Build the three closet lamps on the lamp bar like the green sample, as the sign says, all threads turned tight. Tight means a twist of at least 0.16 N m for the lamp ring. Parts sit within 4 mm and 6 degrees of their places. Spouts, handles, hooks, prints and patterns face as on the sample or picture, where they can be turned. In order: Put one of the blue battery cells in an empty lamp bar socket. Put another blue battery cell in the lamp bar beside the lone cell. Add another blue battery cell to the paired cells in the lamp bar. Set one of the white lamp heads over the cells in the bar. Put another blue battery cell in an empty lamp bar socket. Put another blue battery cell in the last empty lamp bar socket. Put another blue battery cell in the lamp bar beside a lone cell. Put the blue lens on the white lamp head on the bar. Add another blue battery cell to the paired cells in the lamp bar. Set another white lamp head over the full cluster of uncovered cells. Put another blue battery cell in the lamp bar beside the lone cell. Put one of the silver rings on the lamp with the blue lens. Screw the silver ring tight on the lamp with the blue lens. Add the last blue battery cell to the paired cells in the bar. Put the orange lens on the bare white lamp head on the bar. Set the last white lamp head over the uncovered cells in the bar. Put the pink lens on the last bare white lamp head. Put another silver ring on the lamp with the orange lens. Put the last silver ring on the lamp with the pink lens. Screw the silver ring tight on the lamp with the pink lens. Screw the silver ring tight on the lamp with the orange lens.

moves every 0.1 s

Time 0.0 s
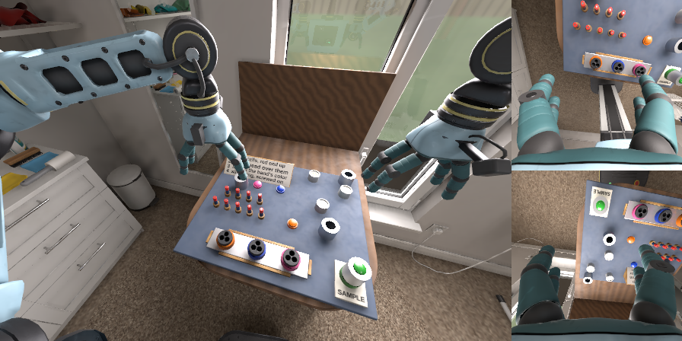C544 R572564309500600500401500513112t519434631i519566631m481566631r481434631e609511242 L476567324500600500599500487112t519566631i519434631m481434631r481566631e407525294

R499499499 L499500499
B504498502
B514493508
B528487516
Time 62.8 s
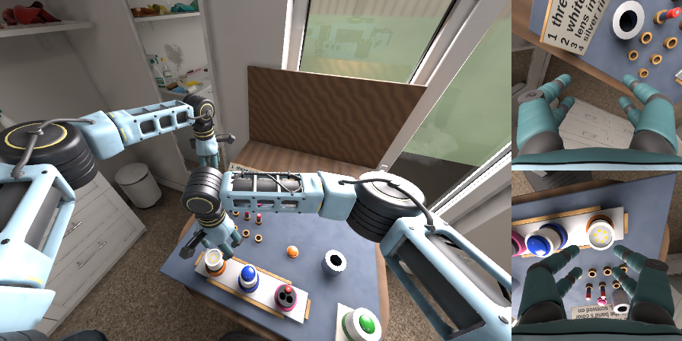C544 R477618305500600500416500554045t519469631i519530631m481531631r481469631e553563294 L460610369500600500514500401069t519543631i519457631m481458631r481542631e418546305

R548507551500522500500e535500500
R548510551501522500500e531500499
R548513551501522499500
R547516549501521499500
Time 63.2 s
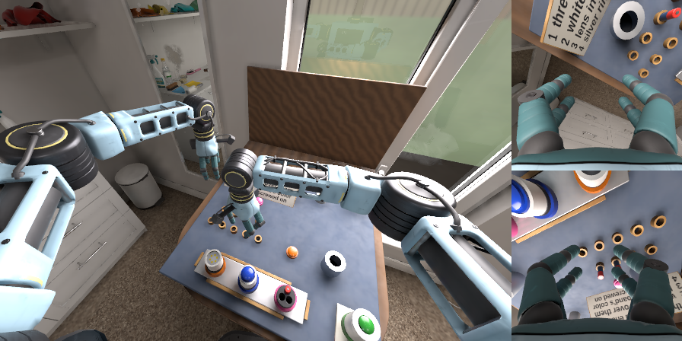C544 R492621322499600500431500573045t519469631i519530631m481531631r481469631e564564293 L459611369500600500514500401069t519543631i519457631m481458631r481542631e418546305

R542524544500518499500
R535531537500514500500
R524531524
R513525513501504500500
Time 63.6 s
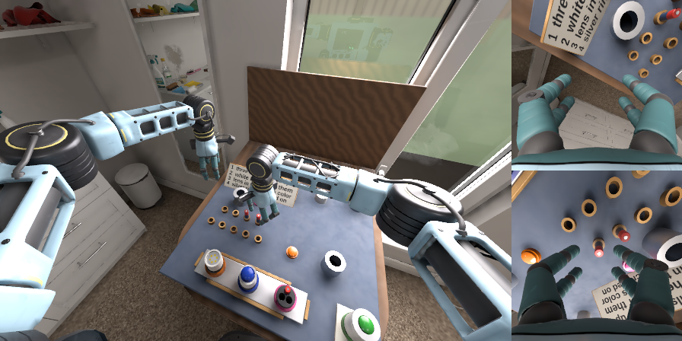C544 R504630335500600499445501584045t519469631i519530631m481531631r481469631e567567292 L459611369500600500514500401069t519543631i519457631m481458631r481542631e417546305

R506515504
hold
hold
hold
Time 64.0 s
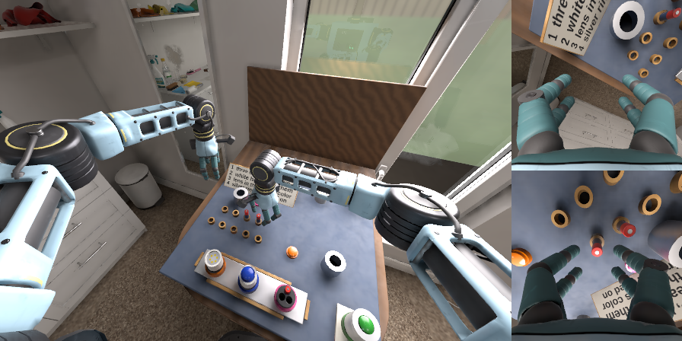C544 R506634337500600500446500584045t519469631i519530631m481531631r481469631e568569292 L459611369500600500514500401069t519543631i519457631m481458631r481542631e417546305

hold
R500499499500502500500t500512500i500488500m500488500r500512500
R501499498500503500500
R501499498500505500500t500512500i500488500m500488500r500512500
R501500498501505500500t500511500i500488500m500488500r500512500
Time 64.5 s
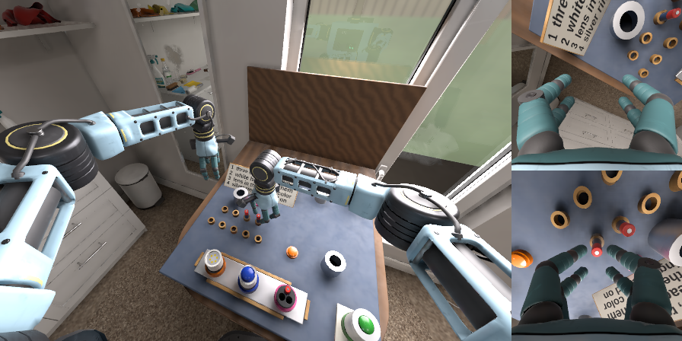C544 R506634336500600500449500586023t519481631i519520631m481520631r481480631e568569292 L459611369500600500514500401069t519543631i519457631m481458631r481542631e418546305

R501500498501505500500t500503499i500496499m500495499r500505499
R501499498500505500500t500504500i500496500m500495500r500504500
R501499498500505500500t500502499i500497499m500496499r500503499
R501499498500505500500t500507498i500491497m500491497r500509497
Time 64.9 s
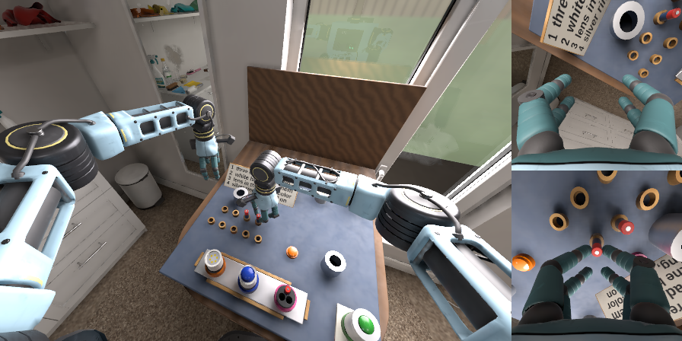C544 R506634336500600500454500589012t519486631i519515631m481513631r481486631e568569292 L459611369500600500514500401069t519543631i519457631m481458631r481542631e417546305

R501499498500505500500t500510496i500485494m500486494r500514494
R501497498500505500500t500510496i500484494m500486494r500514494
R501485498
R502471494e507485502
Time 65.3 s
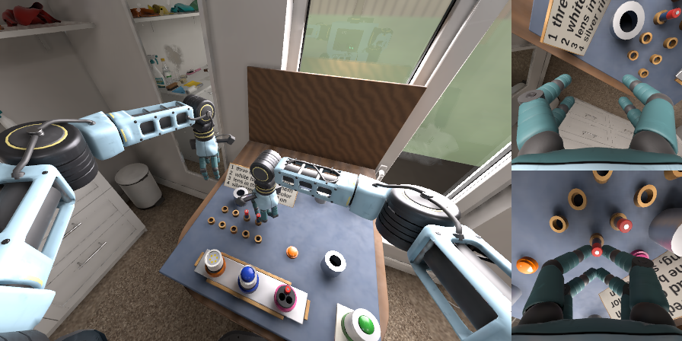C544 R506633336500600500459500591009t519488630i519513630m481506628r481494628e568569292 L459611369500600500514500401069t519543631i519457631m481458631r481542631e417546305

R507461476e521481500
R512459454500499500500i500485493
R517467434500498500500
R520478422499497500500
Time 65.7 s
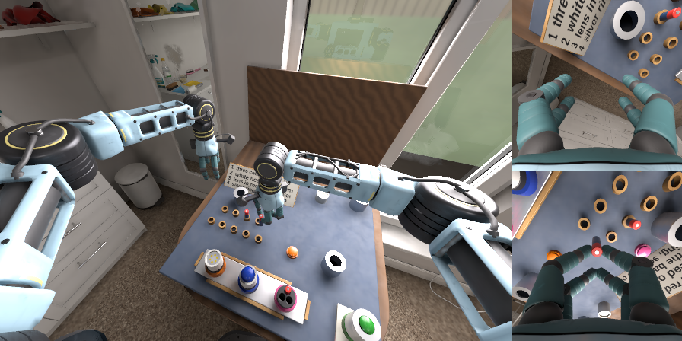C544 R509620325500600501458499591009t519488630i519513630m481506628r481494628e578563291 L459610369500600500514500401069t519543631i519457631m481458631r481542631e418546305

R522487417499497500500
R522491415498497500500e537499483
R521492417498497500500
R520493421
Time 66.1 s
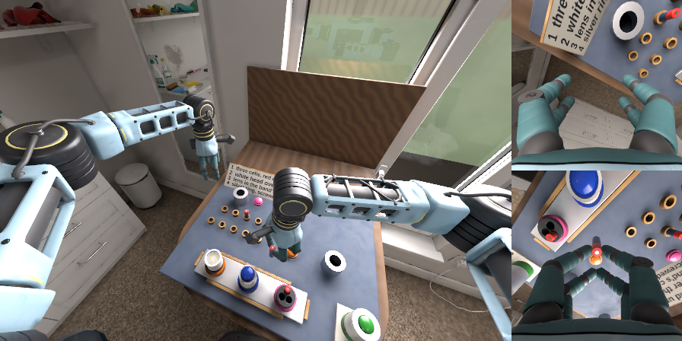C544 R515617298499600502455498589008t519488630i519513630m481506628r481494628e591563285 L459610369500600500514500401069t519543631i519457631m481458631r481542631e417546305

R517494435498498499500
R513496451499498499500
R507501471
R503506485
